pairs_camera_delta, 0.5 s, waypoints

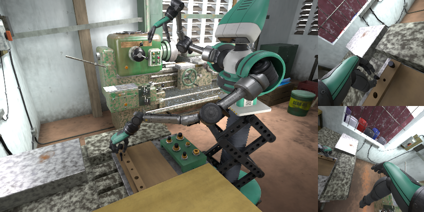R 4 -397 1103, 0 91 41, -99 5 -9, 96, tips 15 -12 123, 21 106 124, 4 106 125, -13 107 122, -28 104 102. L -202 232 950, 0 91 41, 100 -1 2, 20, tips 15 -29 124, 24 -64 125, 7 -64 125, -10 -40 66, -22 -39 59. Base. Camera 683, -1 -91 -42

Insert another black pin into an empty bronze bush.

R: position x=+0 y=-1 z=+0 rotation rx=+0.2 ry=+0.2 rz=-0.2 | L: position x=+2 y=+16 z=+8 rotation rx=-0.3 ry=+0.5 rz=+0.0 grip=-10 thumb thumb_x=+0 thumb_y=-6 thumb_z=+0 index index_x=+0 index_y=+6 index_z=+0 middle middle_x=+0 middle_y=+6 middle_z=+0 ring ring_x=+0 ring_y=+0 ring_z=+0 little little_x=+0 little_y=+0 little_z=-1 | base forward=+0 left=+0 turn_left=+0.0
